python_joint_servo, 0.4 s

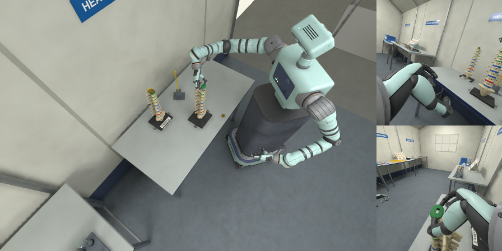R joints 60 49 -29 81 133 -89 35, 526 -132 1106, -43 51 -74, 76 65 0, 21, tips 14 16 91, 14 61 92, 6 37 53. L joints -33 22 9 118 119 -43 -11, 296 269 873, 37 -85 -39, -93 -31 -20, 34, tips 13 -7 93, 13 -72 93, 5 -37 62. Torso joints 287. Base. Camera 771 593 2056, -8 -46 -89, -97 25 -4
right.servo_j([1.055, 0.853, -0.514, 1.417, 2.325, -1.561, 0.603])
right.gripper.move(0.021)
right.move_thumb(0.014, 0.016, 0.091)
right.move_index(0.014, 0.061, 0.092)
right.move_middle(0.006, 0.037, 0.053)
left.servo_j([-0.578, 0.379, 0.159, 2.052, 2.081, -0.743, -0.184])
left.gripper.move(0.034)
left.move_thumb(0.013, -0.007, 0.093)
left.move_index(0.013, -0.072, 0.093)
left.move_middle(0.005, -0.037, 0.062)
torso.move(0.287)
base.move(0.000, 0.000, 0.000)

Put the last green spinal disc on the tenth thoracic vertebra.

right.servo_j([1.070, 0.861, -0.527, 1.429, 2.301, -1.566, 0.614])
right.gripper.move(0.005)
right.move_thumb(0.014, 0.020, 0.090)
right.move_index(0.015, 0.056, 0.090)
left.move_thumb(0.014, -0.007, 0.093)
left.move_middle(0.005, -0.036, 0.062)
